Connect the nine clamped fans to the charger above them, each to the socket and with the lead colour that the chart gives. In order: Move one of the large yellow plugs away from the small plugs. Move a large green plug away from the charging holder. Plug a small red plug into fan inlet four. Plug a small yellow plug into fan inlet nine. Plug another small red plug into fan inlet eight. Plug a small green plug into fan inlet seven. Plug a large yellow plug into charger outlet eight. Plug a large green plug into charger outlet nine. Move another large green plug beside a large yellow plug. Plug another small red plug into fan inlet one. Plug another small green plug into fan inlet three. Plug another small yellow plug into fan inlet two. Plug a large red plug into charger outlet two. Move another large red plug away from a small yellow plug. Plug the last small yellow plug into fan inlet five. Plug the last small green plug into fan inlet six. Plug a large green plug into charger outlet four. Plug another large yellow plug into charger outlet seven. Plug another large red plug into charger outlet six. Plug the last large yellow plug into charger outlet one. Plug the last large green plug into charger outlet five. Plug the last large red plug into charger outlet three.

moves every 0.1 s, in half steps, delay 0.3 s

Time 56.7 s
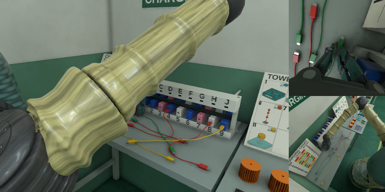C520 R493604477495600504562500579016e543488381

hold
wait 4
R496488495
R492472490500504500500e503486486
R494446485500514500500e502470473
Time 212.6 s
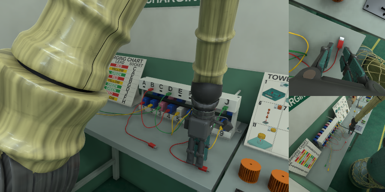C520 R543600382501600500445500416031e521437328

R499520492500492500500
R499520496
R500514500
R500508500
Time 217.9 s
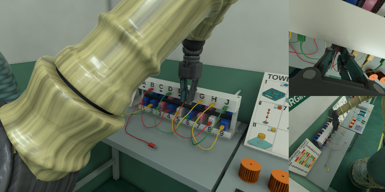C520 R545571442500600498580499440015e544456337

R501498502502500499500
R500498500
R499498498
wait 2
R497498499
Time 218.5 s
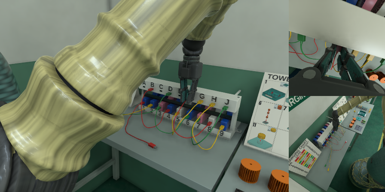C520 R545572441500600499580499440015e544456336

hold
hold
R497498499500500500513
hold
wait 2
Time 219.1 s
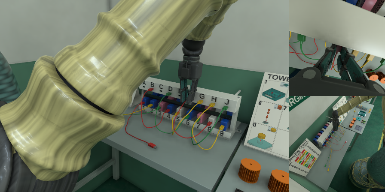C520 R545572441501600499580499440015e544456336

R499496496
R494486491
R479478491500494500500
R457470495500484500500
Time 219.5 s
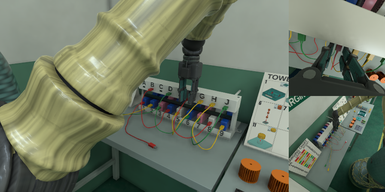C520 R545571441500600499580499440028e544456336

R428474507499470498500
R400486525499454498500
R383494540500442500500e484502547
R377500547500436500500e488510556
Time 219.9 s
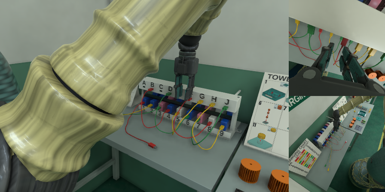C520 R538566440501600499585499447028e542454334

R375504548501434502500e483512565
R370506547499434503500e477514572
R370512547501434502500e475518577
R375522548501438502500e472522582
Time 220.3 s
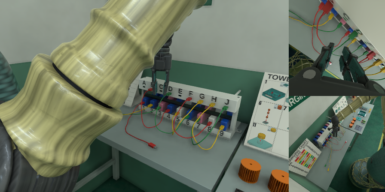C520 R514566449502600499599498488028e537453343

R380532545501444502500e468526586
R378544546501446502500e463532590
R378550544501446502503e459536592
R382550545501448502500e455540591
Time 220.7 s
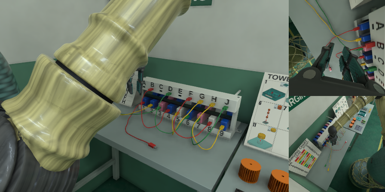C520 R483570460502600499592499539028e529457364

R384550544501450502500e450542591
R380552544503448501500e446548591
R380550545503448501500e442552586
R384550544501450502500e438554583
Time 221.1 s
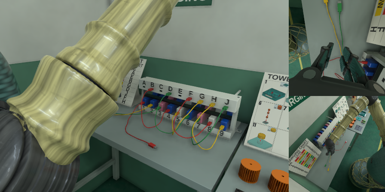C520 R461579468502600499573499568031e522463379

R401552537501458502500e443554574
R421556529503466501500e455550559
R449550518503478501500
R478536509
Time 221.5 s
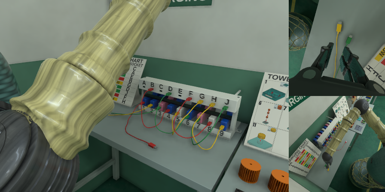C520 R433592479502600499540500592031e506476402

R497520503501498502500
hold
R500502500
hold
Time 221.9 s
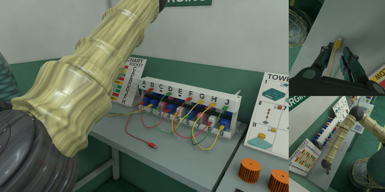C520 R427599481502600500531500595031e501482408

hold
hold
R500510496500508500496
R497520493499514498500
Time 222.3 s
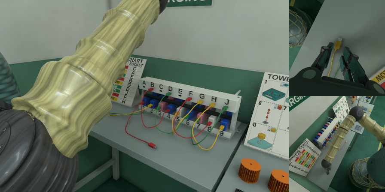C520 R427600481501600500530500595031e501483408

R498522494499510498500
R499520498
R502514499
R500508500
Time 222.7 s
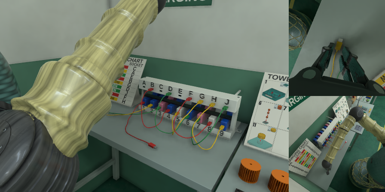C520 R426603480502600500536500593027e500482409

hold
R500504500500500500490
R500504500500502500481
hold
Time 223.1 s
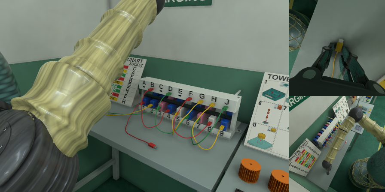C520 R426605480501600500537500593027e499483410

hold
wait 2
R504494500
R509480496e513492490
R522462478500510500500e526472473
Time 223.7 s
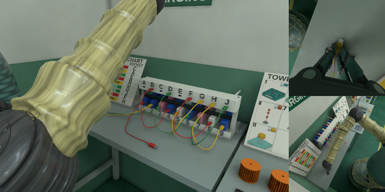C520 R426605480501600500537500593015e500483410

R534452454500520500500e531450453
R541454425500536500500e529432437
R545464402500550500500e524424426
R552478393500556500500e522424420
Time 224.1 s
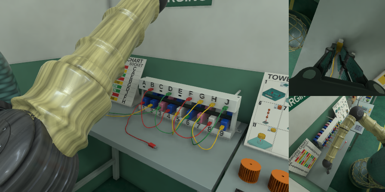C520 R429601478501600500540500592015e502480407

R560490392497558499500e520430421
R570498395497560499500e518438422
R577498401498560501500
R577492422498560501500
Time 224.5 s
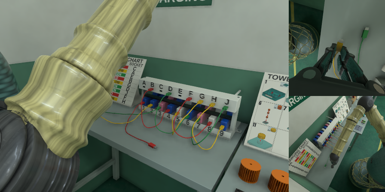C520 R439594459501600501568498573015e508464391

R575486451497558499500
R572472502497558499500e512476454
R567458544497558499500e512488471
R568448574499558498500e503494486
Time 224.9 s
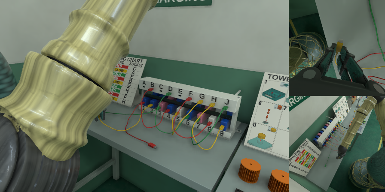C520 R454593439501600501593499537015e511451373

R567442587499560498500e494494496
R565440588499560498500e487494505
R566442590501558497500e483496511
R562454585501552497500
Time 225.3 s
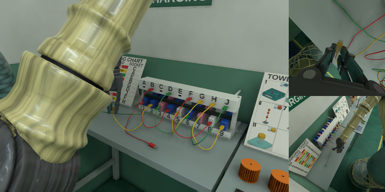C520 R470584445501600499600499494015e514448366

R557468578502544499500
R547488563502530499500
R536504548502516499500
R523512530
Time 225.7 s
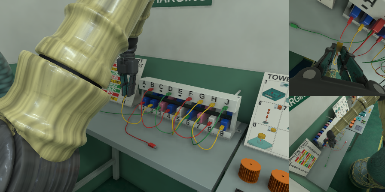C520 R484572464501600498588498453015e511448368

R511508517
R506502509
R501500502e505504502
Re506504500
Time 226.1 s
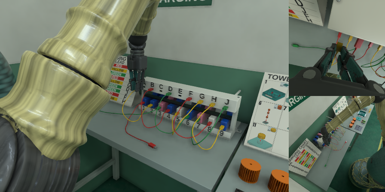C520 R492572475501600498580498440015e510451374

hold
hold
hold
hold
